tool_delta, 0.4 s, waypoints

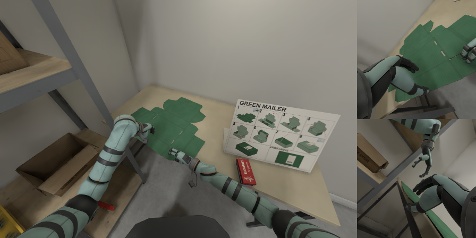R -28 603 315, -61 67 43, -54 -75 39, 33, tips 12 17 105, 18 62 106, 4 63 105. L -151 512 377, 0 100 -1, -34 -1 -94, 52, tips 13 -8 105, 18 -72 106, 3 -75 105. Base. Head -3 39. Camera 612, 0 71 71, 100 -1 0

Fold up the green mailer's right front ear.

R500512493493500500483t500508500i500490500m500492500 L482421539502500515507t500506499i500497499m500499500 B500500500 E502500
